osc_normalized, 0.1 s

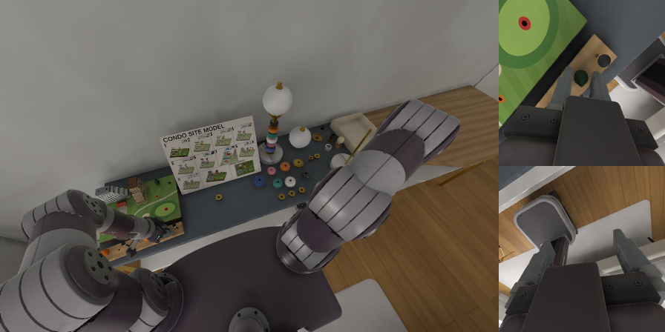R 139 -389 139, 1 -1 -100, -26 -97 1, 94. L 334 232 45, 14 -22 -97, -85 -53 -1, 30. Base. Camera 8 -25 868, 52 -19 -83, -34 -94 0

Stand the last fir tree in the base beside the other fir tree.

[0.000, 0.000, 0.000, 0.000, 0.000, 0.000, -1.00, 0.002, 0.002, 0.002, 0.000, 0.000, 0.000, 0.99, 0.000, 0.000, 0.000]
